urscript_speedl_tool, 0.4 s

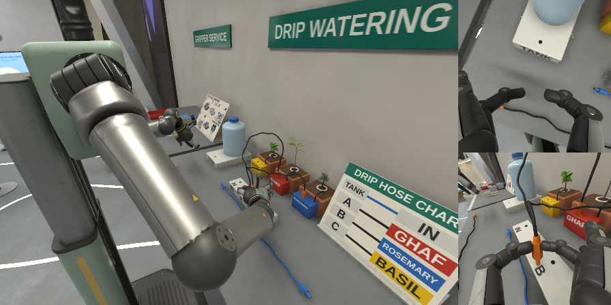R 77 538 724, -3 28 96, 100 8 1, 10, tips 0 -11 129, 23 85 142, 0 16 130, -23 85 142. L -206 512 1058, 33 89 31, 69 0 -73, 28, tips 0 23 129, 23 -103 129, 0 -22 130, -23 -102 129. Base. Camera 1452, -1 46 89, 100 3 0

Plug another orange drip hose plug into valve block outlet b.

speedl(in_tool([-0.004, 0.060, 0.024, 0.34, 0.29, -0.27]), a=5) # right
rq_move(255) # right
set_thumb([0.000, 0.005, -0.005]) # right
set_index([0.000, -0.006, 0.002]) # right
set_middle([0.000, -0.007, -0.005]) # right
set_ring([0.000, -0.008, 0.002]) # right
speedl(in_tool([0.001, 0.000, 0.001, 0.00, 0.00, 0.00]), a=5) # left
rq_move(199) # left
set_thumb([0.000, 0.000, 0.000]) # left
set_index([0.000, 0.000, 0.000]) # left
set_middle([0.000, 0.000, 0.000]) # left
set_ring([0.000, 0.000, 0.000]) # left
set_base([0.000, 0.000, 0.000])
